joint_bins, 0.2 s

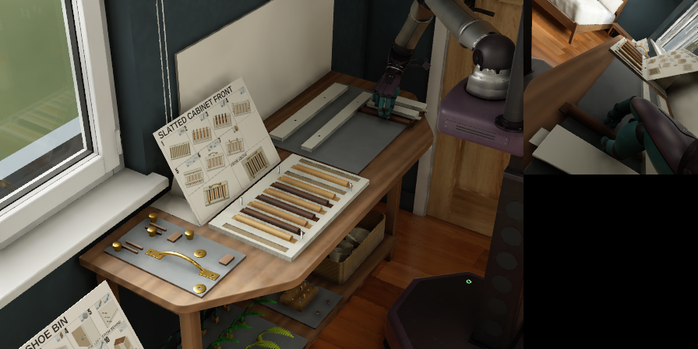R joints 36 81 -8 60 -141 -72 27, 476 -248 31, 0 3 -100, -1 100 3, 22, tips 15 28 124, 24 65 125, 7 66 125, -10 40 66, -21 40 59. Torso joints 796. Base. Camera -543 1997 1382, 48 -69 -55, -83 -56 -1

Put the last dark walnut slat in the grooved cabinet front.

128 129 128 127 128 128 128 49 128 128 129 128 128 128 128 128 128 128 129 129 128 127 128 128 128 128 128
